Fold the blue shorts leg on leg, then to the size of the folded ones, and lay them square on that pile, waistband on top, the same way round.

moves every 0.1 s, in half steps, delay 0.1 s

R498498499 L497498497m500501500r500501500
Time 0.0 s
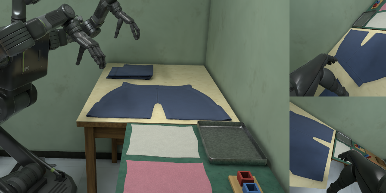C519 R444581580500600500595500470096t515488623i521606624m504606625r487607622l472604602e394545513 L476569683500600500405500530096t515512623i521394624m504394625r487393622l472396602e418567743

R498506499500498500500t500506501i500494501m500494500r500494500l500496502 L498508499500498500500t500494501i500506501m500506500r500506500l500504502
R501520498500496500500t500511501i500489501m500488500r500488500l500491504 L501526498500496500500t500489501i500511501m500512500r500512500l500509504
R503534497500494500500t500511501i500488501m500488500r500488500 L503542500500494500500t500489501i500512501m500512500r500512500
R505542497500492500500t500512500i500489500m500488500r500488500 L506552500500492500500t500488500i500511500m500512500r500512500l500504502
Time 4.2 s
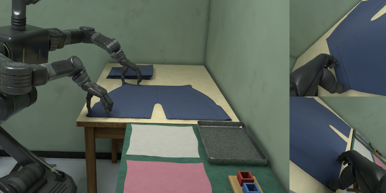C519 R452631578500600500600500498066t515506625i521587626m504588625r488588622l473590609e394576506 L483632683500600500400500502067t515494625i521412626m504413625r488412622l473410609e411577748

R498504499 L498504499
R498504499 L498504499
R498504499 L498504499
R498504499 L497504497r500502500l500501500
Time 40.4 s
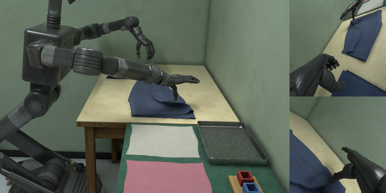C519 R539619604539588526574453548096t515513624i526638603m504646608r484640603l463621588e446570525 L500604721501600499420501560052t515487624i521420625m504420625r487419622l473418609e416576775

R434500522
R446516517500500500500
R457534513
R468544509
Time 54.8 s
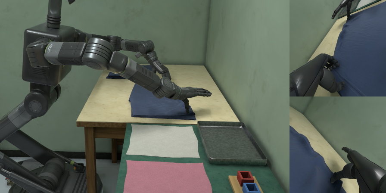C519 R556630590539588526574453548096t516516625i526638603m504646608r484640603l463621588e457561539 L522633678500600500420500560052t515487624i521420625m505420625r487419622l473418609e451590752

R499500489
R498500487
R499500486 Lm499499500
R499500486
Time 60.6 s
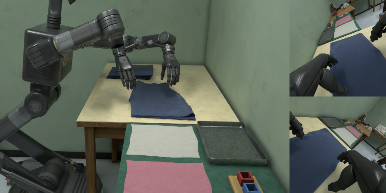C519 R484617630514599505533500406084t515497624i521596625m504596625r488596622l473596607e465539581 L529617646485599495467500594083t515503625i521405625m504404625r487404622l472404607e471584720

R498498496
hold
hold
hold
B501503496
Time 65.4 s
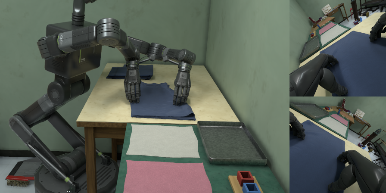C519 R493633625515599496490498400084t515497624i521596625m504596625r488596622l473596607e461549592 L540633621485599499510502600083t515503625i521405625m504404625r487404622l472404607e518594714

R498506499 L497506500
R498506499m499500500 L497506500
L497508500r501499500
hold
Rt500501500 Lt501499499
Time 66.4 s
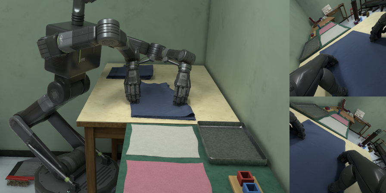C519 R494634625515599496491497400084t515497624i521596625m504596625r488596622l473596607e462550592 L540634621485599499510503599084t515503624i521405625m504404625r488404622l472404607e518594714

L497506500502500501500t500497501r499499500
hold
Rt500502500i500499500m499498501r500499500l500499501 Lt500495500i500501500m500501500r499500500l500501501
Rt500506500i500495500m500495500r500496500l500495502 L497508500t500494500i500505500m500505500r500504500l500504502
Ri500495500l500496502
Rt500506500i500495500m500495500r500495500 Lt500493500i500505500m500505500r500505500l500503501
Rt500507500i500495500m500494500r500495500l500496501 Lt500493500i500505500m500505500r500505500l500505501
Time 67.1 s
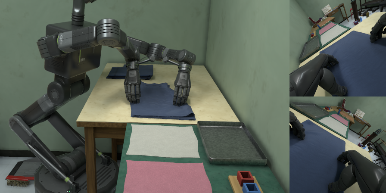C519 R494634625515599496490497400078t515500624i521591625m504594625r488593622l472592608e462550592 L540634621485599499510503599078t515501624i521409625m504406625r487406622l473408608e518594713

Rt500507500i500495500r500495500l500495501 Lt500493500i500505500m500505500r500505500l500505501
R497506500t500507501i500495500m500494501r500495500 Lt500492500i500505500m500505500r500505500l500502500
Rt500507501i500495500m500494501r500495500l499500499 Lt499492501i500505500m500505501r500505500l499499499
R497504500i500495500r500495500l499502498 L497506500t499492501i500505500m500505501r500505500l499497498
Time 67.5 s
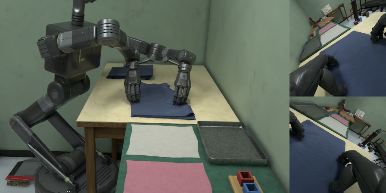C519 R494634625516599496490497400069t515504624i521585625m504591625r488586622l473583611e462550592 L540634621485599499510503599068t516496624i521415625m504410625r487411621l474417611e518594713

Ri500495500r500495500 Li500505500m500505500r500505500l499497498
Rt499504500i500495500m500495500r500495500 Li500505500m500505500r500505500l499497498
Ri500495500r500495500l500497499 Li500505500m500505500r500505500l499492498
Rt499504500i500495500m499495500r500495500l500494500 Li500505500m500505500r500505500
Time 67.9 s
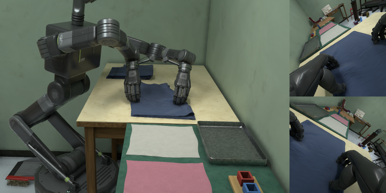C519 R494634625516599496490497400062t516506625i521579625m505588625r488580622l472585609e462550592 L540634621485599499510503599061t515493625i521421625m504414625r487417621l473418611e518594713

R498504499t499505500i500495500m499495500r500495500l500494500 Li500505500m500505500r500505500
Ri500495500m500495500r500495500l500494500 Li500505500m500505500r500505500
Ri500495500m500495500r500495500l500494500 Lt499500500i500505500m500505500r500505500
Rt500505500i500495500m500495501r500495500l500494500 Li500505500m500505500r500505500
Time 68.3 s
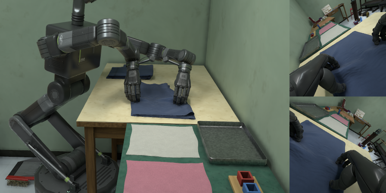C519 R494634625516599496490498400056t515507624i521573625m504584625r488575622l472577609e462549592 L540634621485599499510502599055t515493625i521427625m505418625r488422622l472410609e518594713

R497506500i500495500m500496501r500495500l500494500 Li500505500m499505500r500505500
Rt500506500i500495500m500496501r500494500l500494500 L497508503i500505500m499505500r500505500
R497504500t500506500i500495500m500495500r500494500l500495500 Li500506500m500505500r500505500
Rt499507500i500495500m500495500r500494499l500495500 Lt500499500i500506500m500505500r500505500
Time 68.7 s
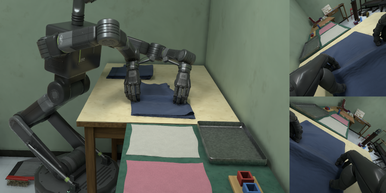C519 R494634625516599496490497400049t516509624i521568626m504579625r488570622l472569609e462549592 L540634621485599499510503599051t515493625i521433626m504423625r488428622l472410609e518594713

Rt499507500i500494500m500495500r500494499l500495500 Li500506500m500505500r500505500
R498506499t499507500i500494500m500496500r500494500l500495500 Li500506500r500505500
Rt500507500i500494500m500496501r500495500l500495500 Li500506500m500504501r500505500
Rt500508500i500494500m499496501r500495500l500495500 Li500507500m500504501r500505500
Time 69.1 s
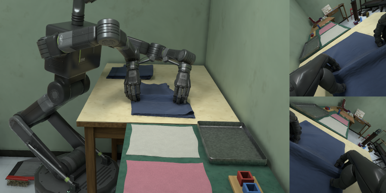C519 R494634625516599496490498400040t515512625i521562626m505573625r488564622l472563609e462549592 L540634621485599499510503599045t515493624i521439626m504428625r488433622l472410609e518594713

R497504500t500508500i500494500m499496501r500494499l500495500 Li500507499m500504500r500505500
Rt499509499i500493499m500496500r500494500l500495500 Li500508499m500505500r500506500
R497506500t499509499i500493499m500495500r500494500l500495500 Li500507499m500505500r500506500
Rt499509499i500493499m500496500r500494500l501495500 Li500506499m500504500r500506500
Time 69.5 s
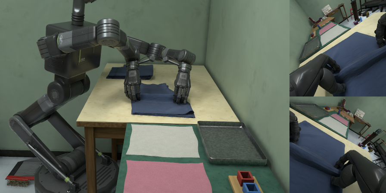C519 R494634625516599496490498400029t516518625i521555626m504568625r488558622l472557609e462549592 L540634620485599499510503599039t515493624i521446626m504433625r488438622l472410609e518594713

Rt500508500i500494499m500496501r500494499l501495500 Li500506499m500504501r500506500
R497504500t500507500i500495499m500496501r500494499l500495500 Lm500504501r500506500
Rt500508500m500496501r500494500 Lm500504500r500506499
Rt500503499m500496500r500495500 Lm500505500r500506499
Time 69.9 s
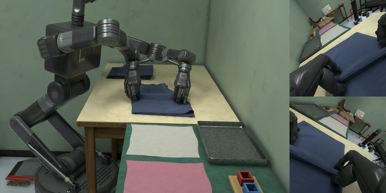C519 R494634625516599496490498400017t515523625i521549625m504561625r487551622l472550609e462549592 L540634620485599499510503599031t515493624i521454624m504440625r488446622l472410609e518594713

Rm500496500 Lm500504500r500506500
R497506500m500496500 Lm500504501r500505500
Rm500496501 Lm500504501
Rm500496501 Lm500504501
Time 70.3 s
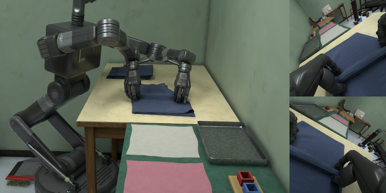C519 R494634625516599496490497400015t516523624i521548625m504557625r487548622l472549609e462549592 L540634620485599499510503599028t515493624i521455624m504445625r488452622l472410609e518594713

Rt500513498i500497499m500499499l501501500 Lm500505500
Rt501523495i499492497m500498498 Lm500505500
Rt502531491i498488494m500495497 Lt500490500i500499501m499500500
R497504500t502530490i498487494m500494498l500499500 Lt501479498i500504498m500502498
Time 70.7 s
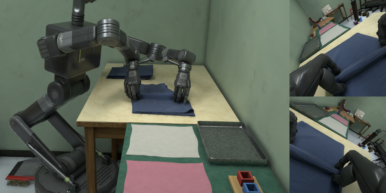C519 R494634625516599496490498400009t516527624i521547625m504555624r487548622l473550609e462550592 L540634620485599499510503599025t515493624i521455624m504451625r488454621l472410609e518594713

Rt502529490i497486493m500495498r501495498 Lt502470495i499509495m500505497l500501500
Rt502529490i495487494m500495499 Lt502469493i498511495m501507497
Rt502529490i498485493m500494498 Li498509496l500501500
R497506500 Lt500477494m500507498l500502501
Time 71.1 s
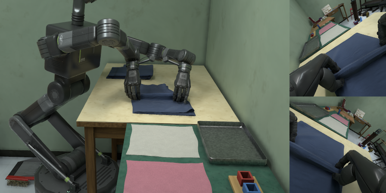C519 R494634625516599496491498400007t516529624i521549625m504553624r487547622l473549609e462549592 L540634621485599499510502599007t517477623i522458623m504453623r488454621l472411609e518594713

Ri498484493r501497498 Lm500507498
Lt500476494
Lt501475493l501499500
R496504499t503529489m501494498 L499508502
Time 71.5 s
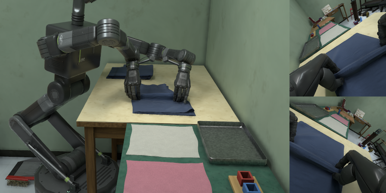C519 R494634625516599496490498400006t515529625i520549625m504553624r488547622l473549609e462550592 L540634621485599499510502599005t517476624i520457623m504455624r488454621l472413610e518594713

Lt500475492
R497506500
L499506502
hold
L499508502
hold
hold
R498504499
hold
hold
R497506500
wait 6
R497504500
hold
hold
hold
L499506502
R498506499
hold
L499508502
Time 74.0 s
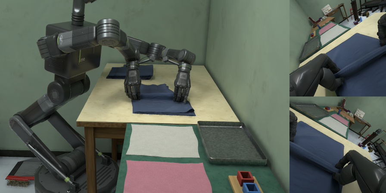C519 R494634625516599496490498400006t516529625i520548625m504552624r488547621l473549609e462550592 L540634621485599499510503599005t517475624i520457623m504455624r488454621l473412610e518594713

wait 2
R497496500 L499498502
R497486500 L499488502
R497476500 L500478500i499510495
R496468499t502529489 L497468500
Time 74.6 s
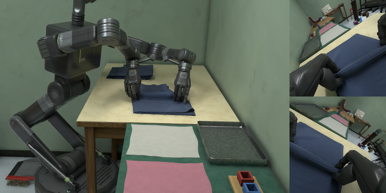C519 R494632625515599496490498400005t516530625i520549625m504551624r488547621l473549609e461549591 L540632621484599500510502600004t517475624i520456623m504455625r488454621l473412610e518594713

R496462499 L497460500
R497458500 L497456500
R497454500 L498454499
R496454499 L498452499
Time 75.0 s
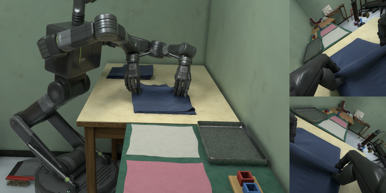C519 R494624625516599496490498400005t516530625i520549625m504551624r488547621l473549609e459544591 L540624621484599499510502600004t517474624i521456623m504455625r488454621l473412610e519591714

R497454500 L498452499
R497454500 L497452500
R498452499 L499452502
R498452499 L497452500
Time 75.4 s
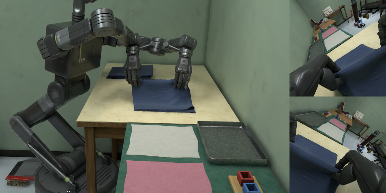C519 R494613625515599496490498400005t516530625i520549625m504551624r488547621l473549609e455538589 L540613621484599499510502600004t517474624i521456623m504455625r488454621l473412610e520585713

R497454500 L498454499e504470493
R496458499e482464508 L498456499
R497460500e478454513 L498460499
R497464500e481464510 L497464500
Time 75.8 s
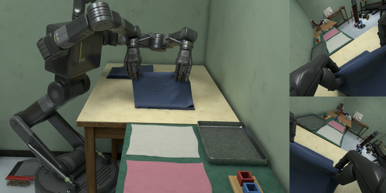C519 R494604625516599496490498400005t516530625i520549625m504551624r488547621l473549609e452530591 L540604621484599499510502600004t517474624i521456623m504455625r488454621l473412610e520579712

R497472500 L497470500
R498478499 L498476499
R497484497 L498484499
R496492499
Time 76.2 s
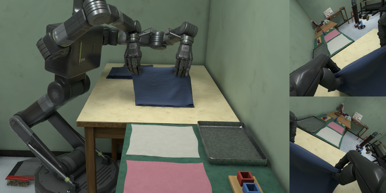C519 R494600625515599496490498400005t516530625i520549625m504551624r488547621l473549609e450527591 L540600621484599499510502600004t517474624i521456623m504455625r488454621l473412610e520577711

hold
hold
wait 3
R497488500 L497486500
R497476500 L497472500
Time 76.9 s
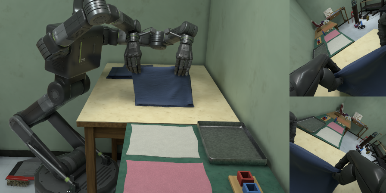C519 R494599625515599496490498400005t516530625i520549625m504551624r488547621l473549609e449527591 L540599621484599499510502600004t517474624i521456623m504455625r488454621l473412610e520576711

R496466499 L497462500498500499500
R494462500e480472504 L496462502
R494460500501498498500e474462512 L496460502
R496456502e475466510 L496456502501500498500
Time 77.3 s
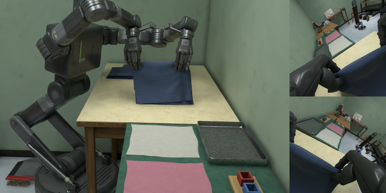C519 R493591626516599496491498400005t516530625i520549625m504551624r488547621l473549609e445521592 L540591621485599499509503600004t517474624i521456623m504455625r488454621l473412610e520572710

R496456502e482480503 L495454503
R496454502502500501500e483484501 L495452503503498500500
R493454502e483484501 L495452503
R493452502e478476507 L495452503
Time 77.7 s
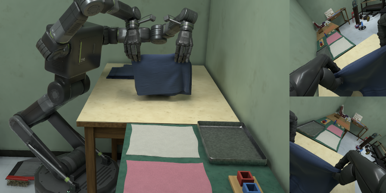C519 R493582626516599497491499400005t516530625i520549625m504551624r488547621l473549609e441517593 L539582622485599500508501600004t517474624i521456623m504455625r488454621l473412610e520567708

R493454505503498500500e471468515 L495454506
R492458506e475474510 L495458509503498500500
R492464506503498500500e485486503 L495464509
R493468505503498500500 L494468510503498500500
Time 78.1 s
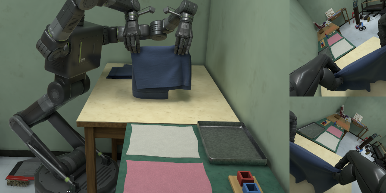C519 R492573627516599499493500400005t516530625i520549625m504551624r488547621l473549609e436511595 L538573623485599501507500600004t517474624i521456623m504455625r488454621l473412610e519561708

R493472508503498500500 L494474513503498500500
R492478512503496500500 L493478518504496498500
R490480521504492498500 L491480532506492500500
R489482528506490500500 L491482545506490500500
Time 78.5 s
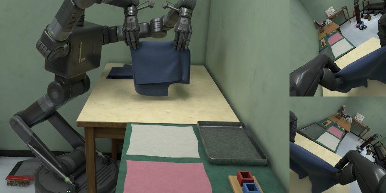C519 R491569629516599501495502400005t516530625i520549625m504551624r488547621l473549609e435510595 L537569627485599503505498600004t517474624i521456623m504455625r488454621l473412610e519559709

R488484535507486501500 L492482559506488500500
R492484540507484501500 L492484567507484501500
R492486546507482501500 L491486574507482501500
R492488549508480499500 L492488580509482502500e498496570
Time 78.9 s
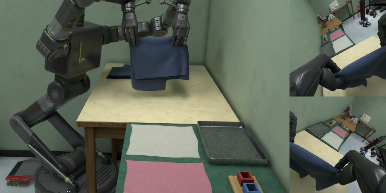C519 R490566639515599509507508401005t516530625i520549625m504551624r488547621l473549609e434509597 L536566642484599506493493599004t517474624i521456623m504455625r488454621l473412610e520559723

R494490547508480499500 L492490583509480502500
R495492546507480501500 L493492579507480501500
R499496544507482501500 L493496573507482501500
R500498540506484502500 L495496567507484501500
